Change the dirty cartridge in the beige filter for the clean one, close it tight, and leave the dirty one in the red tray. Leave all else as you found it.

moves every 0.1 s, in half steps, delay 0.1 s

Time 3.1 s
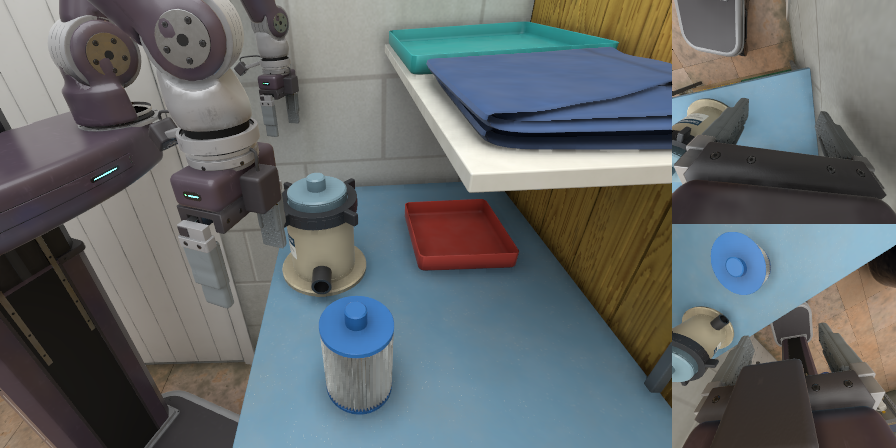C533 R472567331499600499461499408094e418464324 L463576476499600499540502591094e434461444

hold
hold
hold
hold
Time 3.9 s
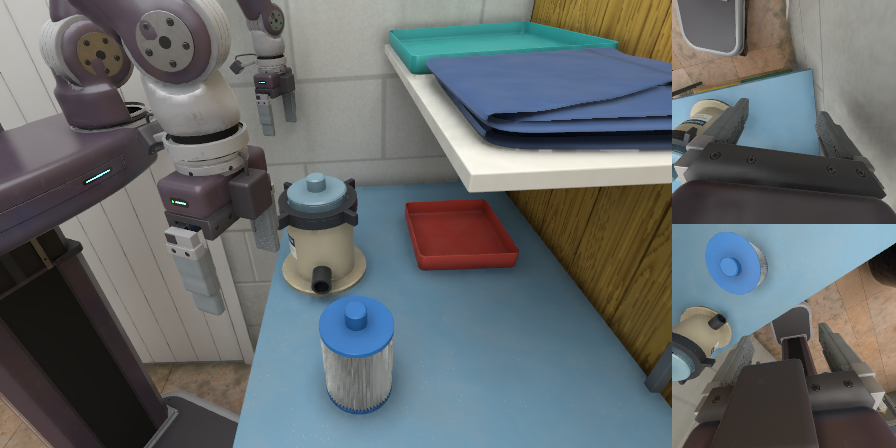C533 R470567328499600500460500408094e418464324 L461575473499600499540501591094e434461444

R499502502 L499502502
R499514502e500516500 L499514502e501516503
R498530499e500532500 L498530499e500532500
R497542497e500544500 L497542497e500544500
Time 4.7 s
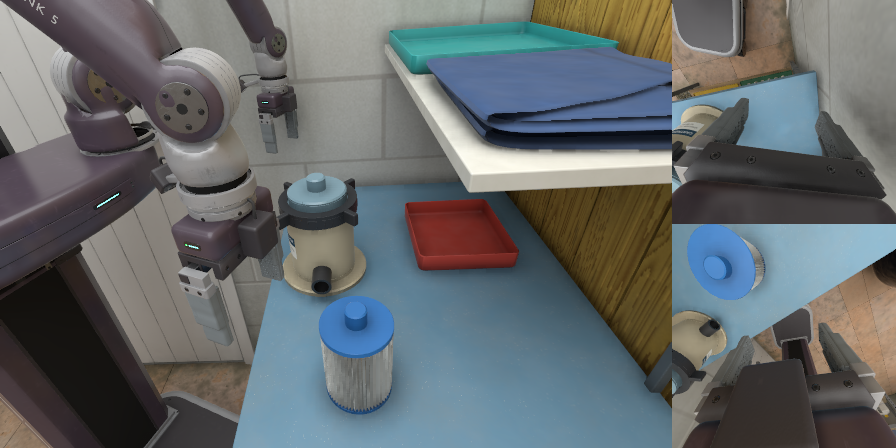C533 R470579328499600500460500408094e418474324 L461587473499600499541501591094e434471444

hold
hold
hold
hold
R501492526498480495486 L502504490511526498474
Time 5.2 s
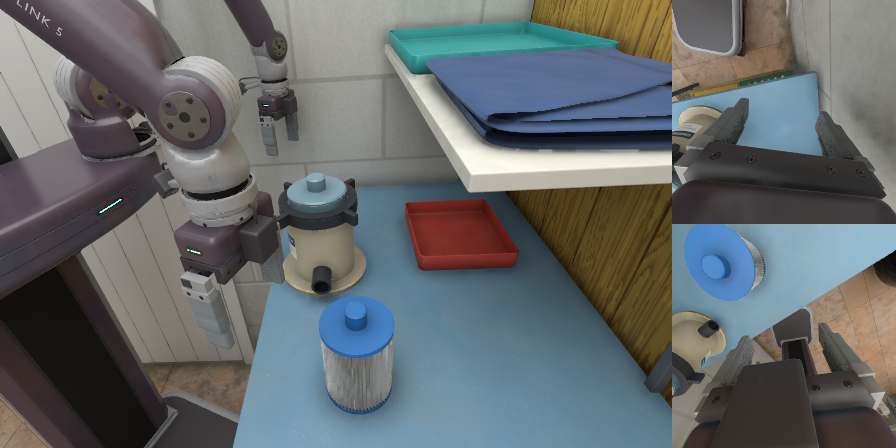C533 R470580328499600500460500408094e418476324 L461587473499600499541501591094e434473444

R503486555497462490500 L508510479524552494500
R505482568496454488500 L514514469527558484500
R505482568499454487500 L518516462524550475500
R506482570500452487500e489496517 L518520456521538467500e510498497
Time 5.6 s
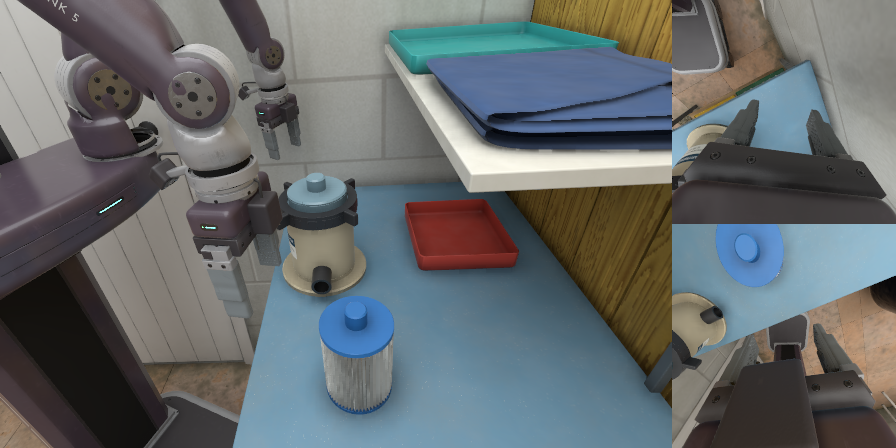C533 R471578337505600498481499402080e416475329 L463590470506599512564487576068e434472440

R505482572500452487500e492500516 L518524456516530463500e520506516
R505482574501454485500 L519528454510532461500e521524531
R505482574503454486500 L517530455504542461500
R505482574505454487500 L513526458498548459500
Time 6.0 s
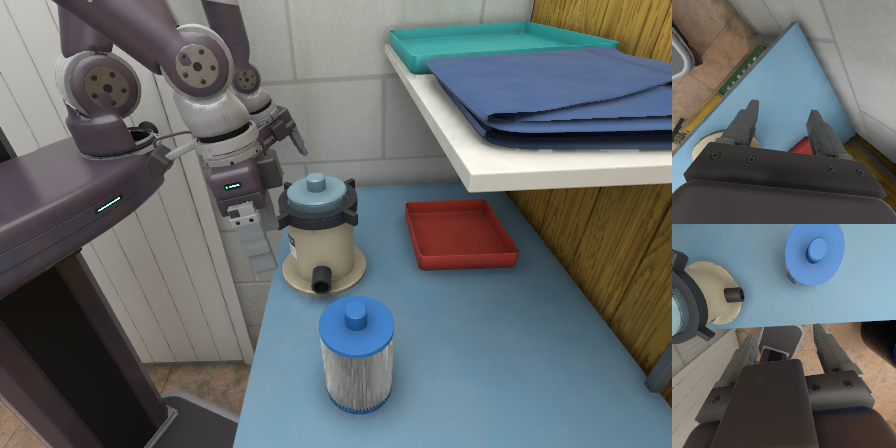C533 R472574353514599502516499401080e412473336 L468595461534592518575462554068e437474441

R505480574507454488500 L513524460495548456500
R504482576507454488500 L510524461490546452500
R505480579509454488500 L509522463485542448500
R505480579509454488500 L511516466482540444500
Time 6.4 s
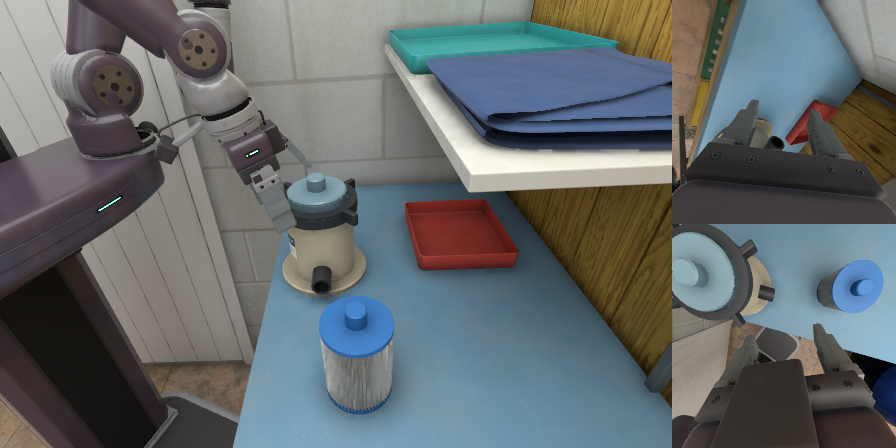C533 R474571369521597511548500412080e410473340 L471601453563577499574440530068e435487456

R503482578510454489500 L511512466485542441500
R502482575510456491500 L511506466490542441500
R502482569509460493500 L511502466494544442500
R501488545508474495500 L510500467498548448500
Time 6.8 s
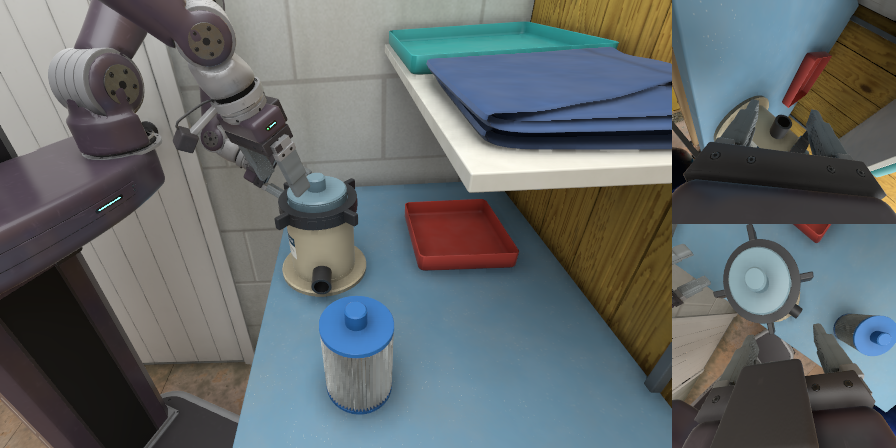C533 R475567386523594524574500433080e410474344 L474603446584545469551416518068e428509471

R499494521505488498500 L505502468501552451500
R500496504503496499500 L502502471503552456500
L499502474504548461500
L500500483503532474500
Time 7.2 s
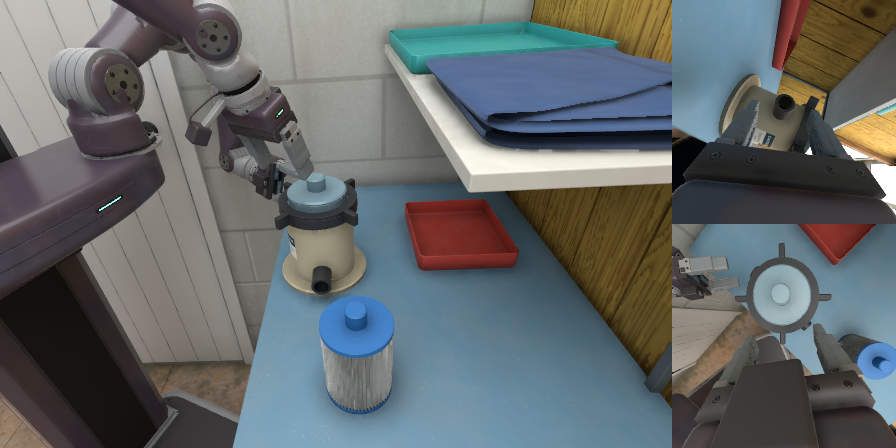C533 R475565392522593530582500443080e410475346 L476604439577515439523403504068e430527475

L499500491503514486500
L500498496501504496500
hold
L498498499500500500500
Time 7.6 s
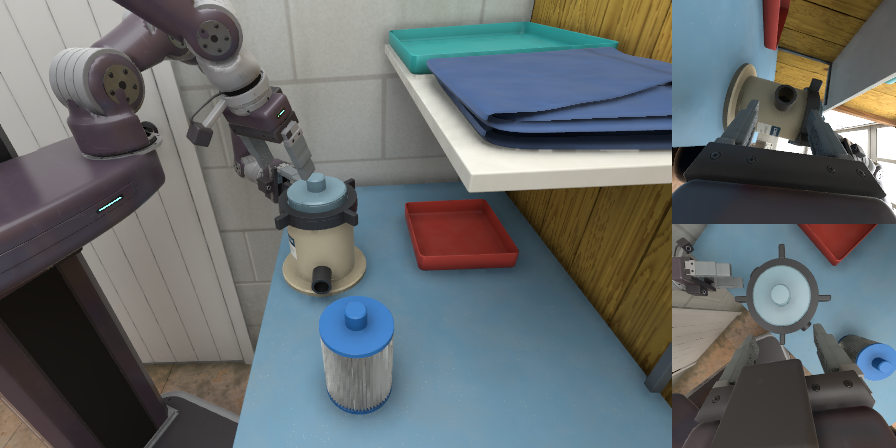C533 R475565392522593531582500443080e411475346 L476604437569507428510401500068e433532475

hold
hold
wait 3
R497498497 L499496497
hold
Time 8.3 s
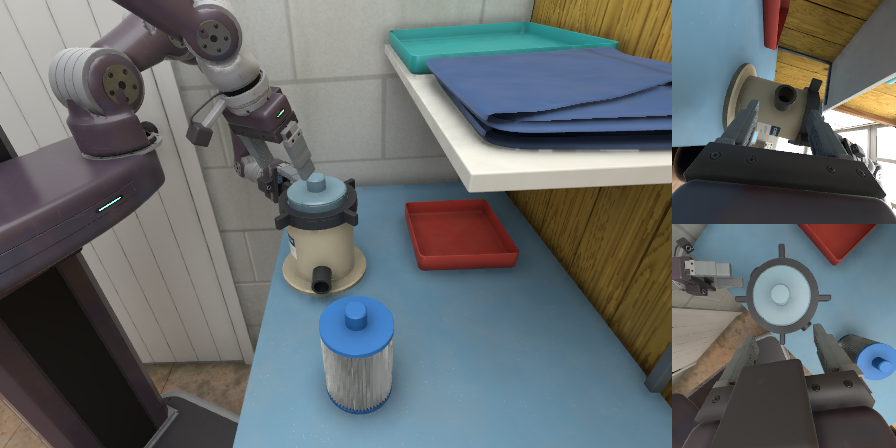C533 R475565392522593531582500443080e411475346 L476604437569507428511401500068e433532475

R497498497
L496498499
hold
hold
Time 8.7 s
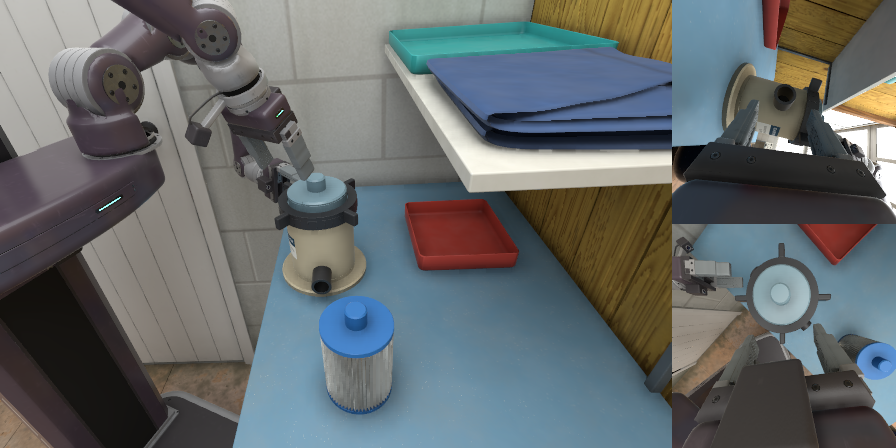C533 R475565392522593531582500443080e410475346 L476604437569507428511401500068e433532475

R500506536500500500460 L524502477500502500500
R503514573500498500460 L547504453
R506520594500498500460 L554506447500502500500
R508520595502500501460 L545504453
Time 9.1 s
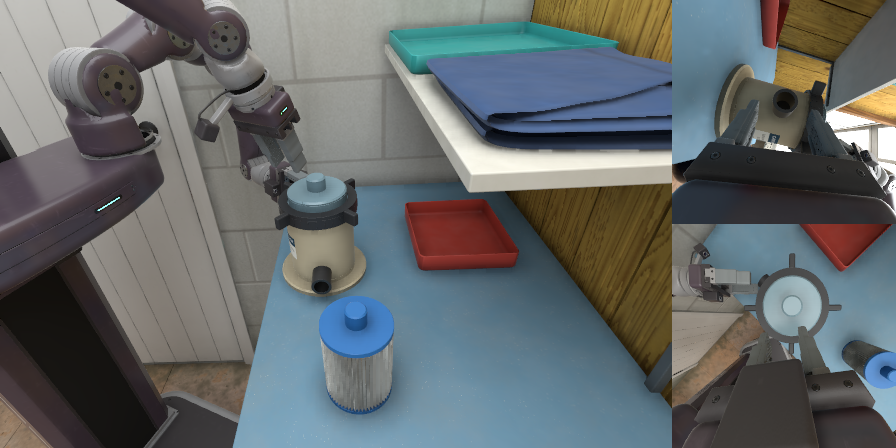C533 R475567402521593530582500443025e412478350 L482605431568507427511401500068e438532472

R504518593 L531502462
R502520592 L521500472
R502528588 L510498484
R502540575 L502498494500498500460e509502503
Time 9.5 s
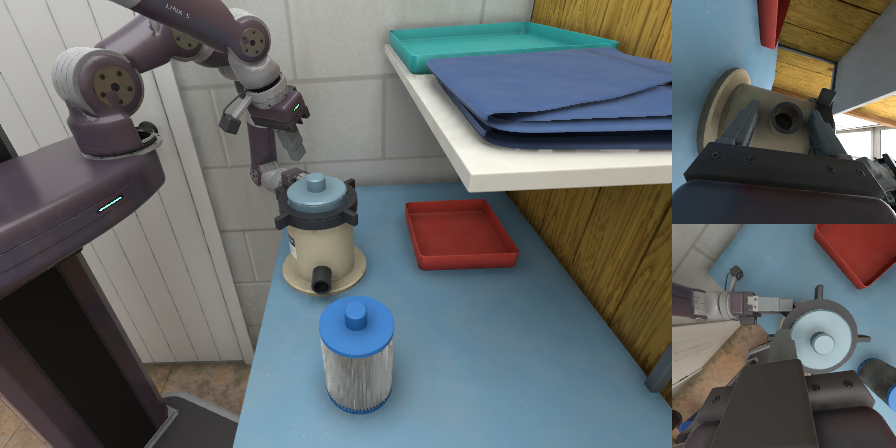C533 R477572421521593530582501443000e415488362 L489605424567507426511401500068e446533466

R500560547 L498498499500500500460
R500572517 L496498499500500500460
R499570502 L497502497500500500490
R499560497 L497502497500500500490
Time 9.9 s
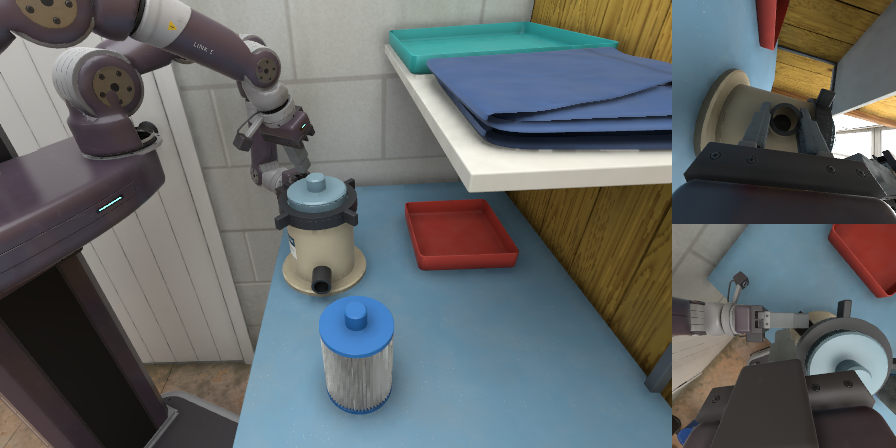C533 R477585430521593530582501443000e418501369 L489605424568507427510401500038e448532466

R496536499 L497502497500500500490
R496510499501502498500
hold
R499498497
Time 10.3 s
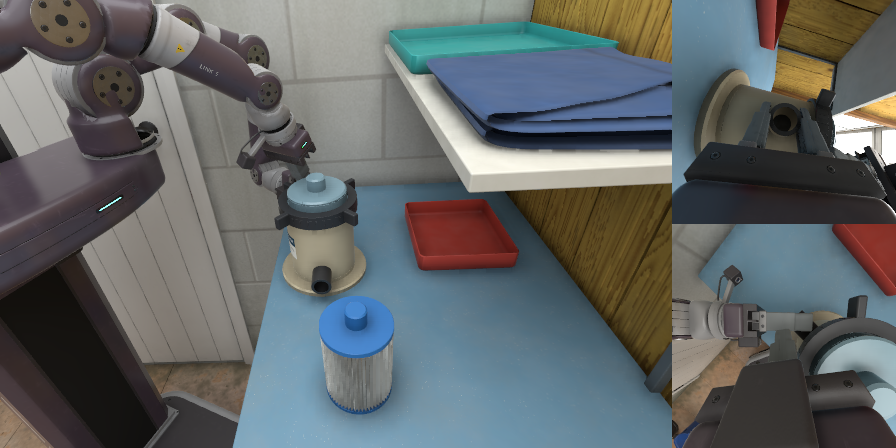C533 R477591430522593531582500442000e419505370 L489605424568508427511401499038e448532466

hold
hold
hold
R483498489
R468498477
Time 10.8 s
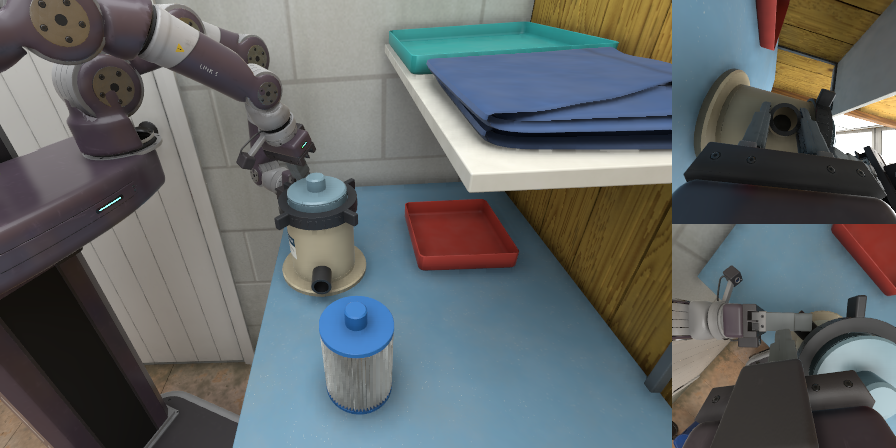C533 R477591430522593531582500442000e419505370 L489605424568508427511401499037e448532466

R464496472
R464498465
R455498449
R448498432
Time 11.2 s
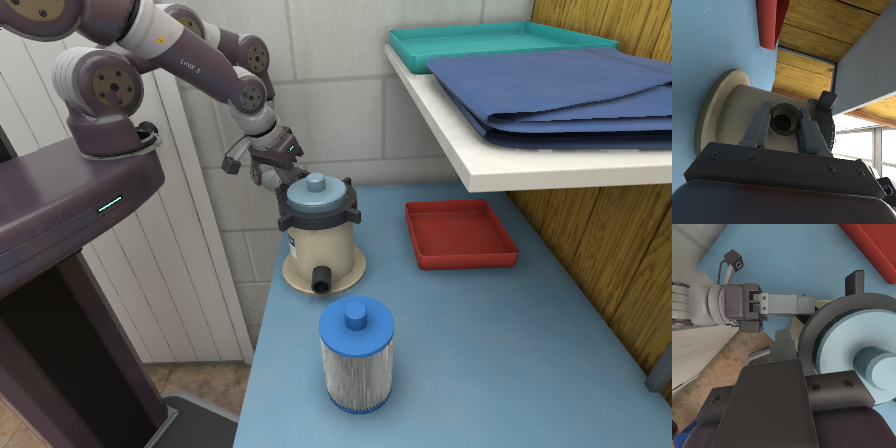C533 R471591424522592531582500442000e416498368 L489605424568508427510401499038e448532466

R451500418
R461500409
R483500402
R507500400
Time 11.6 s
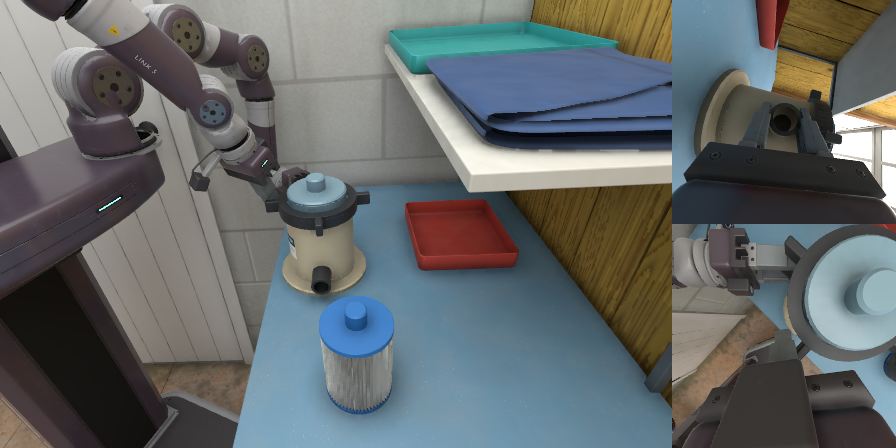C533 R462591408522592531582500442000e411488359 L489605424568508427510401499037e448532466

R535498406
R556498416
R573498429
R581498442
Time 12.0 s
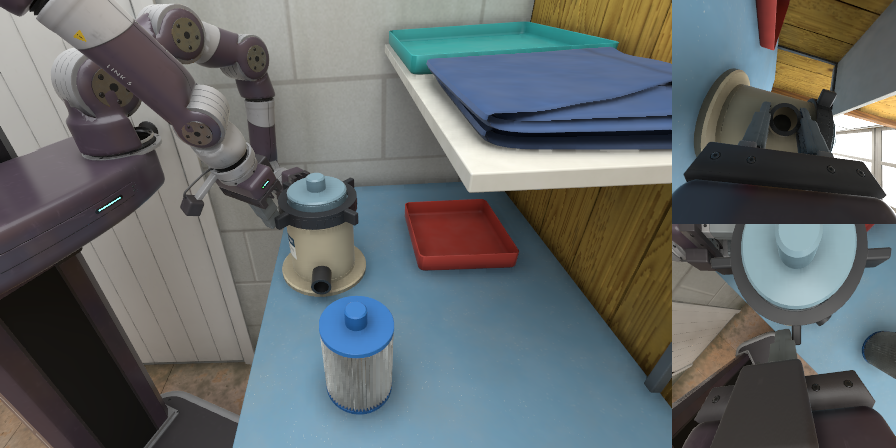C533 R468591390522592531582501442000e414486348 L489605424568508427511401499038e448532466

R588498462498500499500
R599498481
R598498506
R593496532
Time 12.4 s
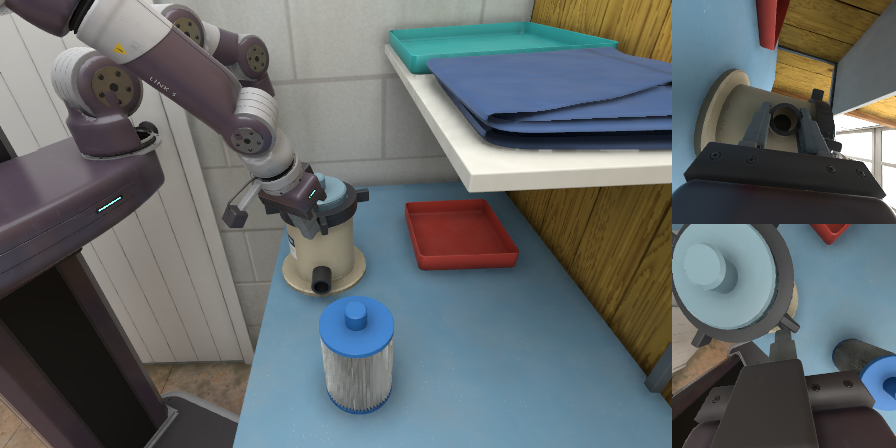C533 R486591382521593531582501443000e424493344 L489605424568508427511401499038e448532466

R578496554
R563496566
R541498556
R522492538
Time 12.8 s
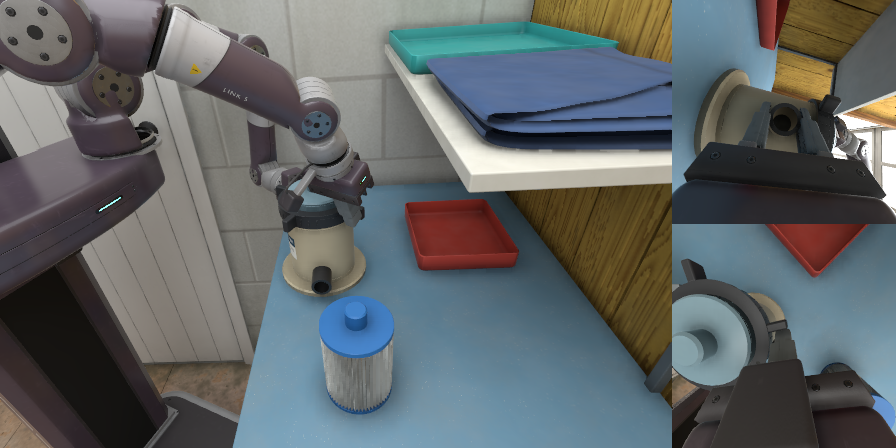C533 R503591391520593530582501443000e433508349 L489605424568508427511401500037e447532466

R495456513
R468424495
R428434488
R396466492
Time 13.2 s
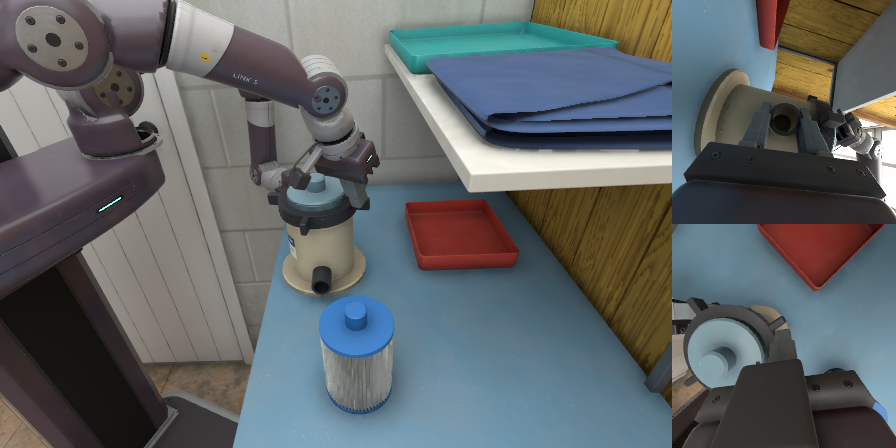C533 R503583395522593531582500442000e431505350 L489605424568508427511401500038e447532466

R384486508
R385492528
R404498558
R423502582
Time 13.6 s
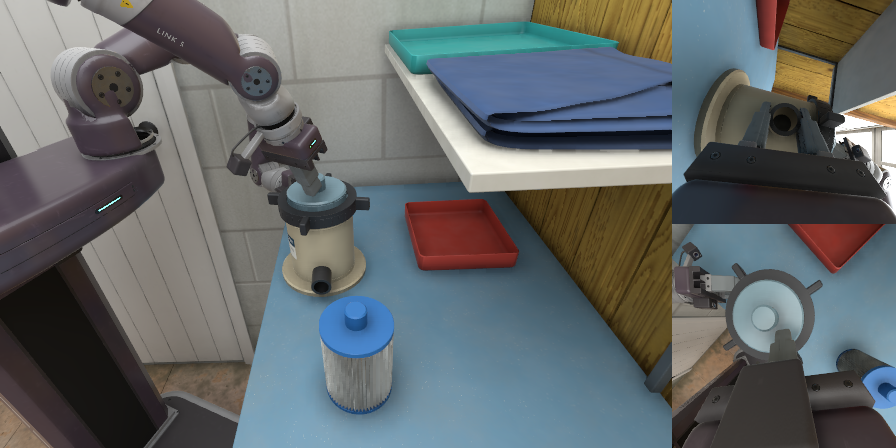C533 R482578397523592531582499442000e418487350 L489605424568508427511401500037e448533466

R441508597
R452518595
R469548565
R483576524
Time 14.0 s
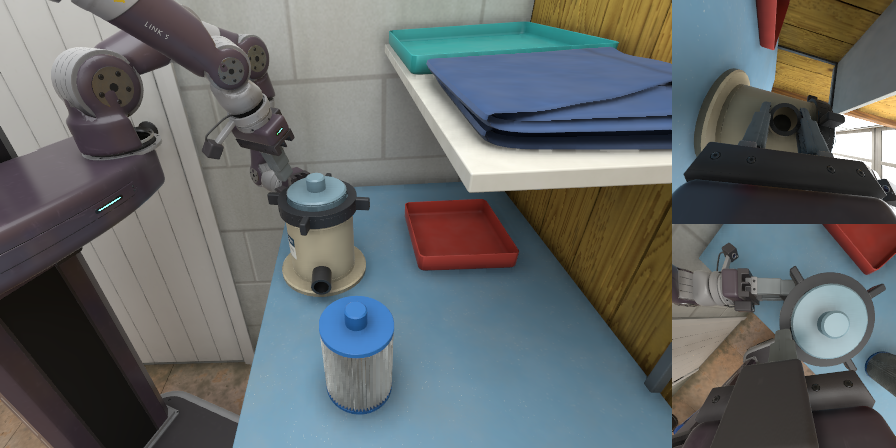C533 R469580416522593530582499442000e412488361 L489605424568508427511401500037e448532466

R475560476
R461522439
R463502416
R477502406
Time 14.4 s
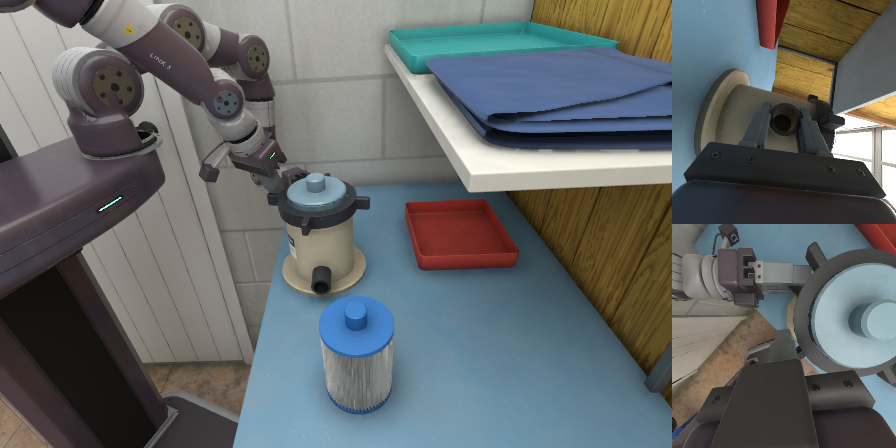C533 R464590414522593531582500442000e411490362 L489605424568508427511401500037e448532466

R502500407
R523498408
R546500417
R561500427
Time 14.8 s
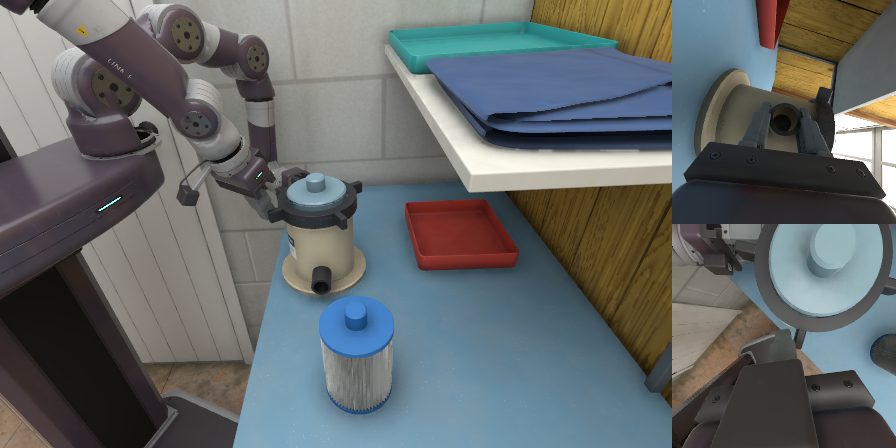C533 R463590395522592531582500442000e411486351 L489605424568508427511401500038e448532466

R573500440
R582500451
R588498470
R593498490
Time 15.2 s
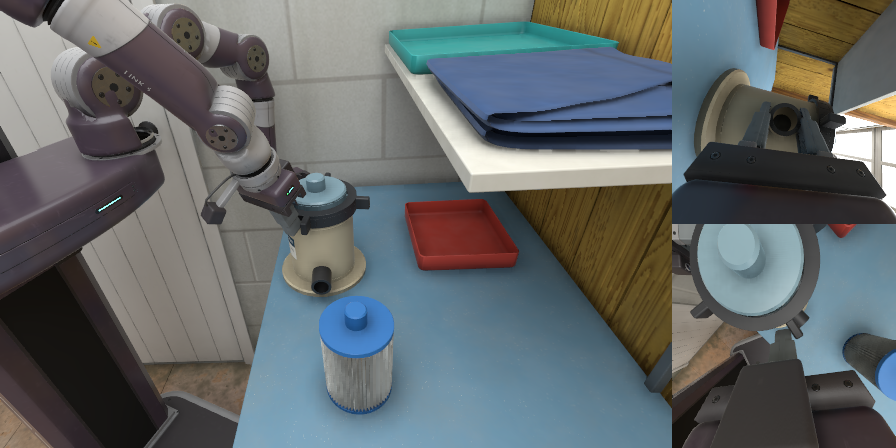C533 R478590383521593531582501443000e419490344 L489605424568508427511401500038e448532466

R591496514
R584498533
R571496552
R558498562
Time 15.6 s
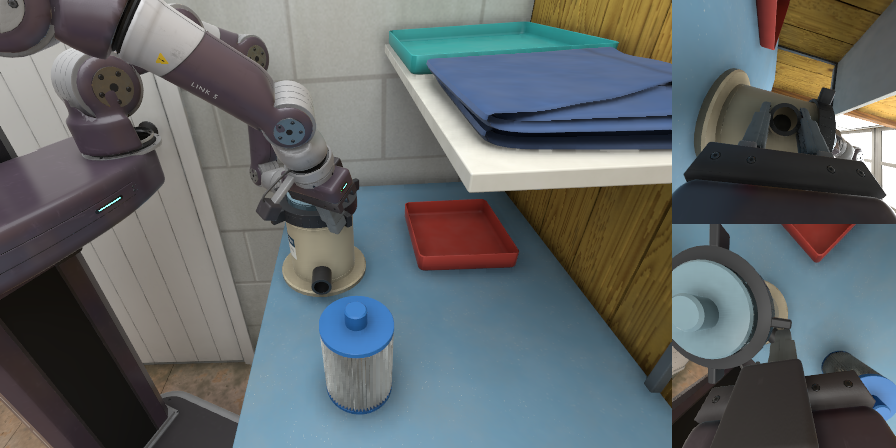C533 R497590385521593531582501443000e429501345 L489605424568508427511401500037e448532466

R538498554
R520492537
R496458511
R468424495
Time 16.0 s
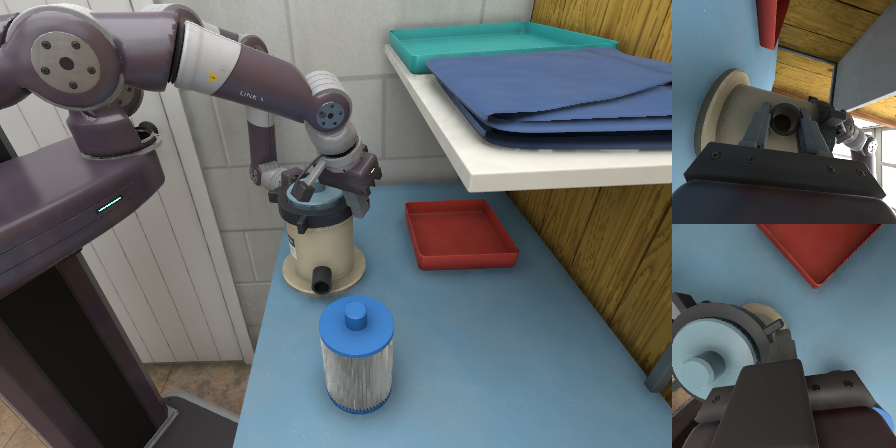C533 R506590395521593530582500443000e434514351 L489605424568508427511401500037e448532466

R428432488
R396466492
R384488508
R385494528
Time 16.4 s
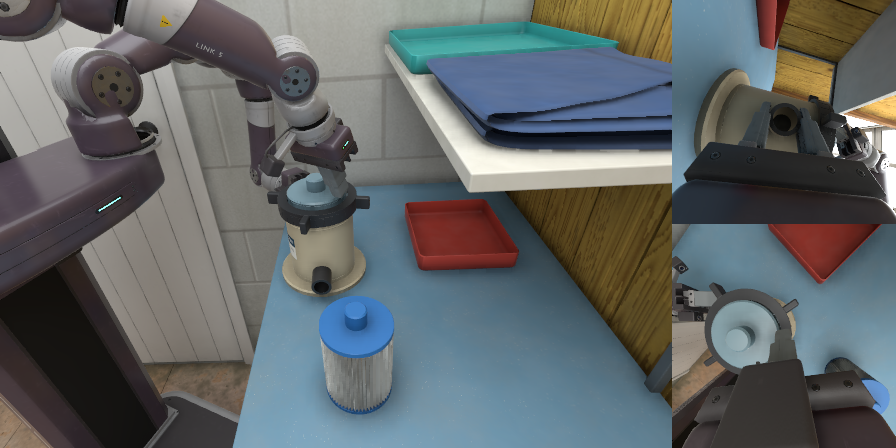C533 R494578394522592531582500442000e424494349 L489605424568508427511401500037e448533466

R405498557
R423502582
R441508597
R452518595
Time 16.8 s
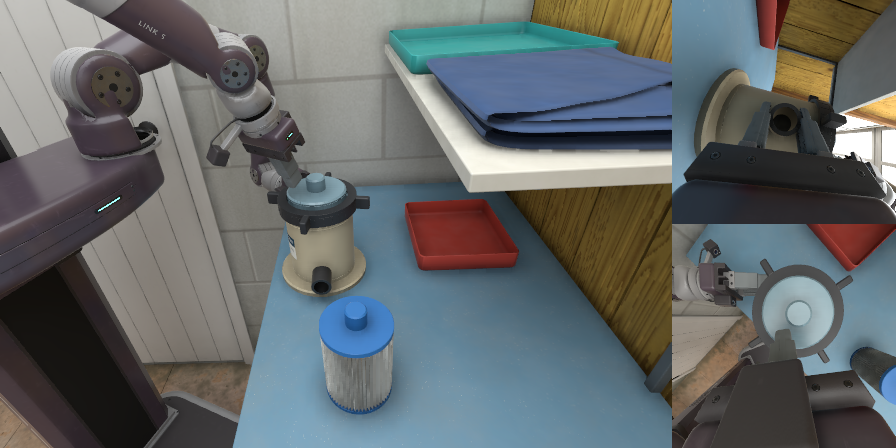C533 R474577405522593531582499442000e413486355 L489605424568508427511401500037e448533466

R469548565
R482576525
R475560476
R461524439
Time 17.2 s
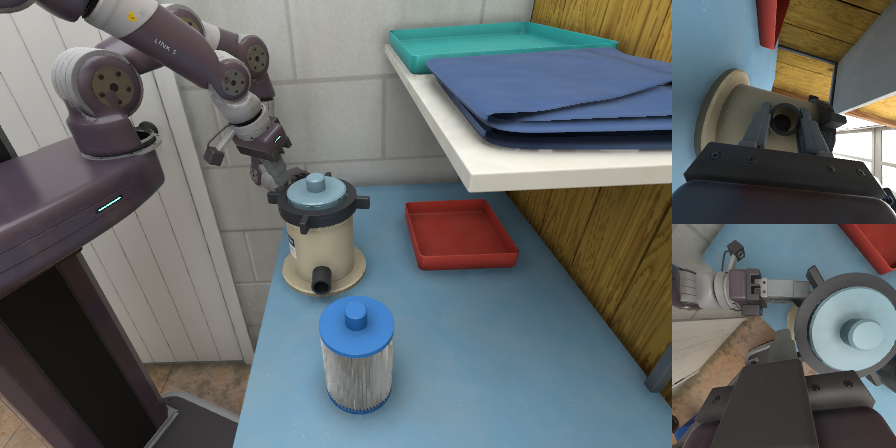C533 R467587419522593530582500442000e412493364 L489605424568508427511401500037e448532466

R463500416
R477500406
R503502405
R525500409
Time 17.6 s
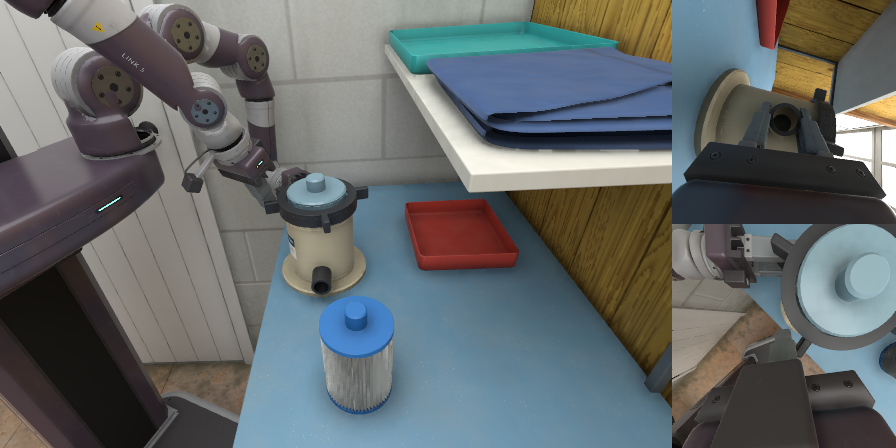C533 R461589404522592531582500442000e409487356 L489605424568508427511401500037e448532466

R546500417
R557498432
R540500459
R514500484
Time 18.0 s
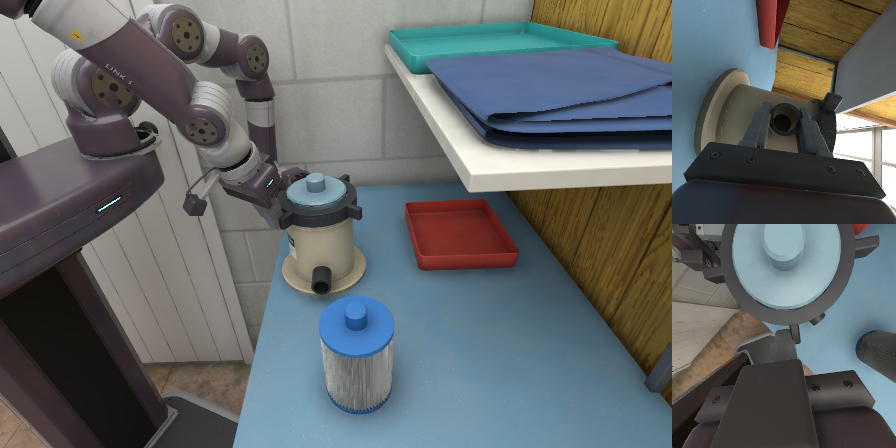C533 R470589388521593531582501443000e413487346 L489605424568508427511401500038e448533466

hold
hold
hold
hold
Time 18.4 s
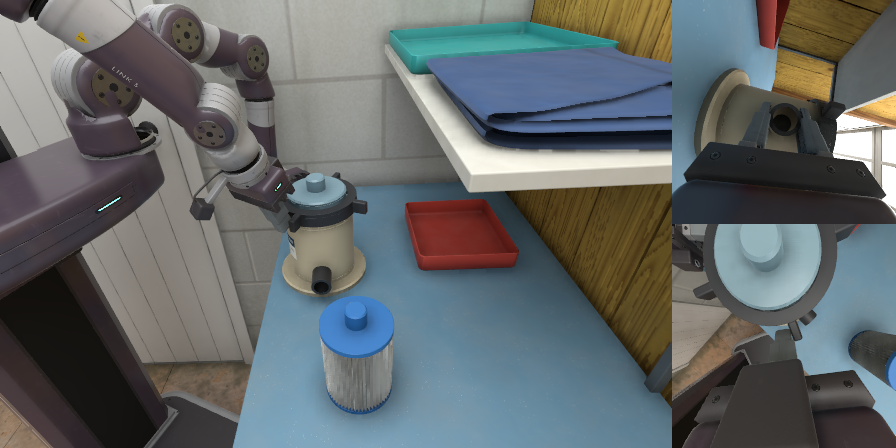C533 R471590386522593531582500442000e414488345 L489605424568508427511401500038e448532466

hold
R500500500
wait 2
R501498498
hold
R519498490
R551498472
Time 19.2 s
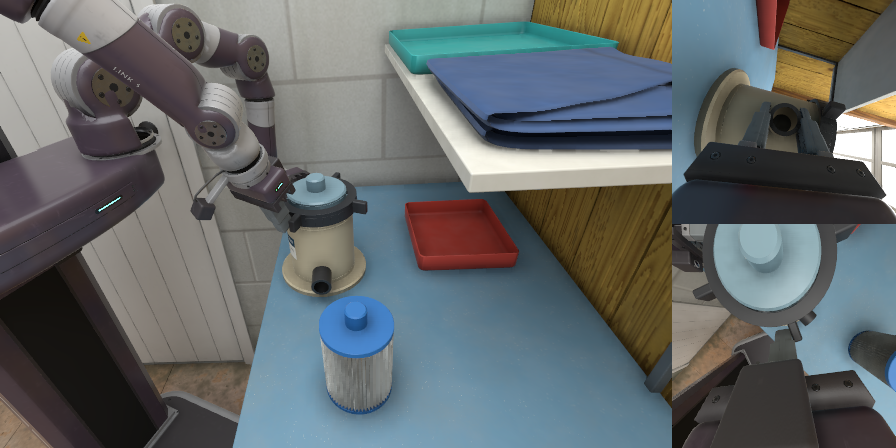C533 R472590386522593531582500442000e414488346 L489605424568508427511401500037e448532466

R580498468
R592498481
R592498504
R586498527
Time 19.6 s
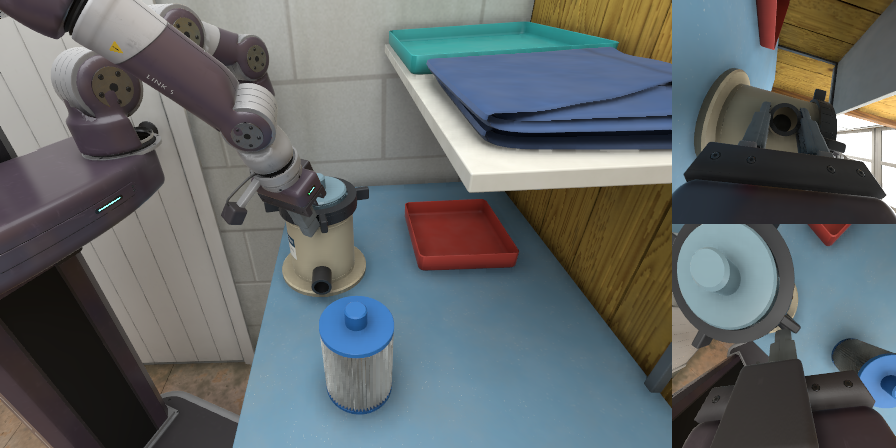C533 R486590382521593531582501443000e422494343 L489605424568508427511401500037e448532466

R570498536
R543498533
R519478518
R496446499
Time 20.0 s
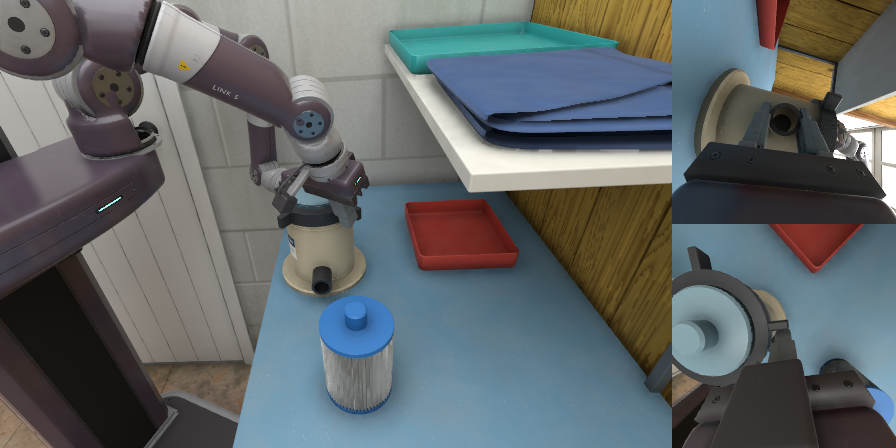C533 R501589388521593530582501443000e431506347 L489605424568508427511401500037e448532466

R482424496
R475424510
R464442534500500500540
R451466552499500502540
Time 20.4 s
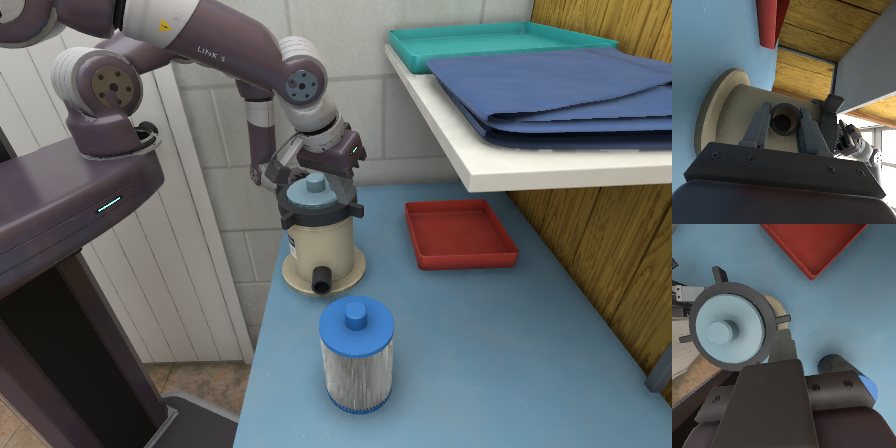C533 R499576389522593531582500442000e427497346 L489605424568508427511401500037e448533466

R444482560499500502540
R442490560500500500524
R455494547
R473496526
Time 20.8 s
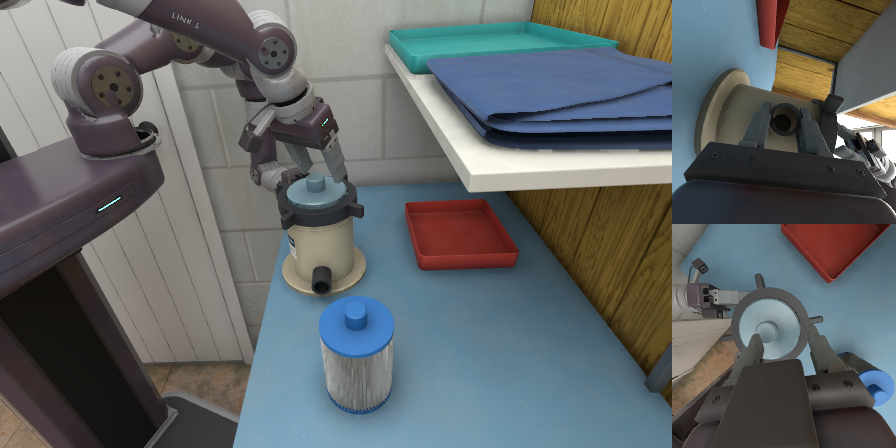C533 R488571401522593530582500442064e420490352 L489605424568508427511401500037e448532466

R490496511
hold
R498500499
R499500497
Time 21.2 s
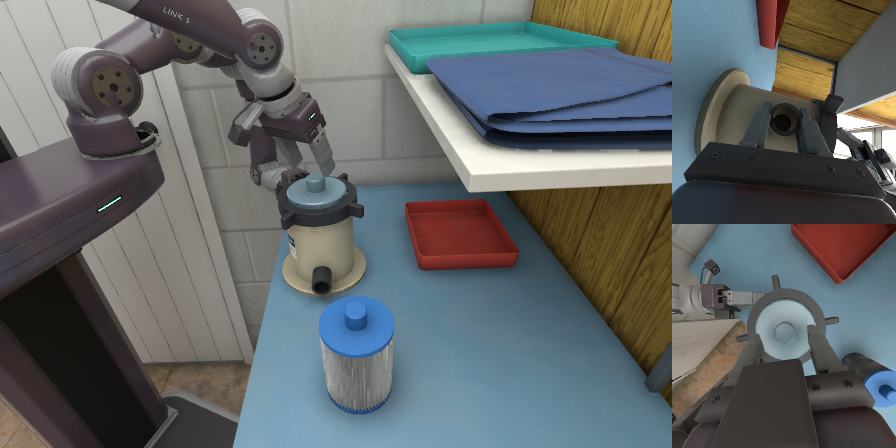C533 R484571405522593530582500442064e418489354 L489605424568508427511401500037e448532466

hold
hold
R502522505
R508542512
R508544512
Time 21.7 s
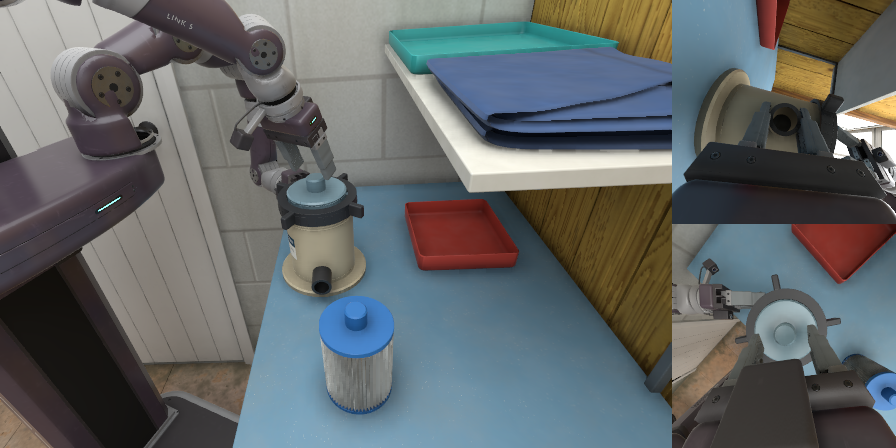C533 R485574405521593530582500442064e418490354 L489605424568508427511401500037e448532466

R507532509
R502518505
hold
hold
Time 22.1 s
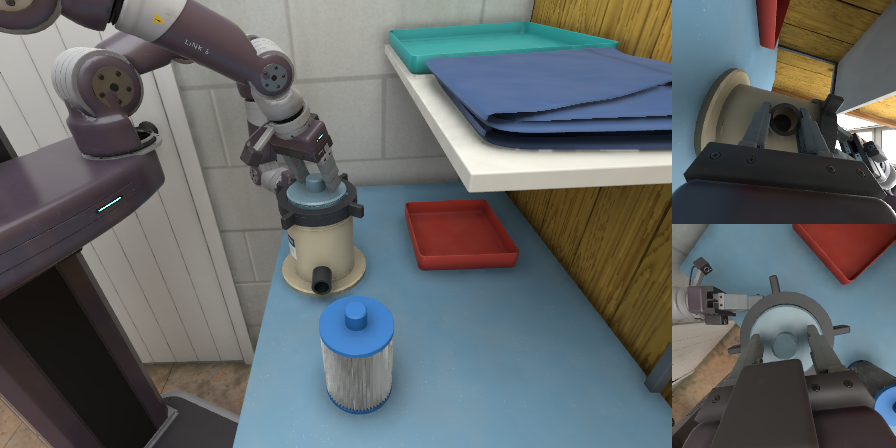C533 R486580407522593530582500442064e421496356 L489605424568508427511401500037e448532466

hold
R501498498500500500460
R500498500500500500460
R498498499500500500460
R498500499500500500490
